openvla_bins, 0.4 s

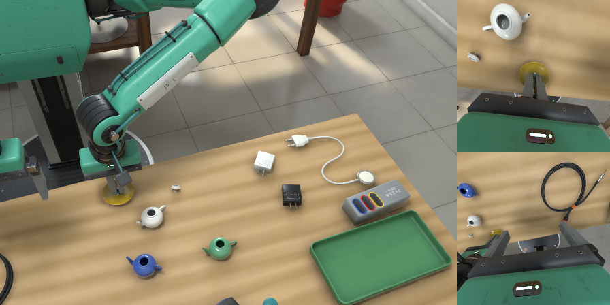R -378 80 745, -6 64 76, -95 20 -24, 110. L -239 75 943, -6 64 77, -95 20 -24, 5. Camera 806, 6 -64 -76

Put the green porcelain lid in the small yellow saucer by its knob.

128 128 128 128 128 128 255 128 128 127 129 128 128 36
